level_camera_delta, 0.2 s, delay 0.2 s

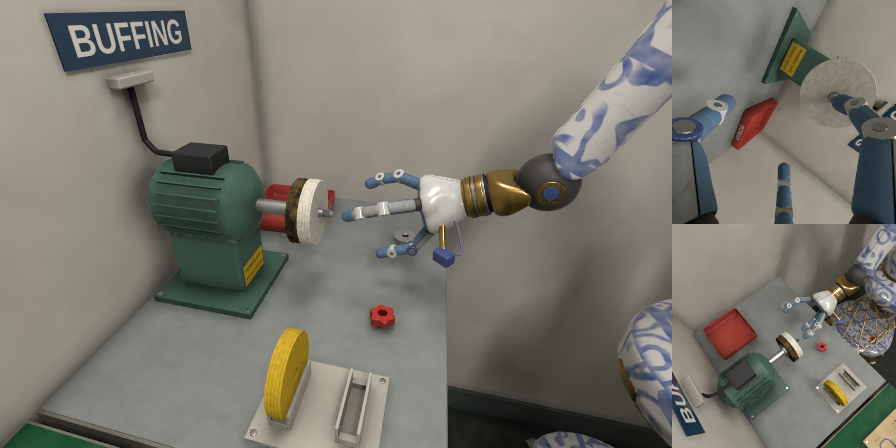R 55 293 518, -87 38 32, -36 -92 13, 119, tips 0 -68 147, 59 34 147, -58 34 147. Base. Camera 427, 0 51 86, 100 0 0

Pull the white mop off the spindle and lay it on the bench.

R471481466510491533501t500500500i500500500m500500500 B500500500
